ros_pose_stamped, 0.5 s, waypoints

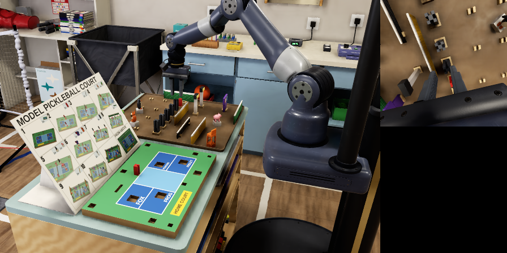R 587 -253 101, 0 0 -100, 100 -2 0, 28. Base. Camera 120 1118 656, 25 -86 -44, -96 -29 1
pose: {position: {x: 0.5875, y: -0.2531, z: 0.1008}, orientation: {x: -0.716, y: -0.699, z: 0.001, w: 0.002}}
gripper: {position: 0.0279}
base: {forward: 0.0000, left: 0.0000, turn_left: 0.000}

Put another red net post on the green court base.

pose: {position: {x: 0.5935, y: -0.3180, z: 0.0734}, orientation: {x: -0.716, y: -0.698, z: 0.002, w: 0.000}}
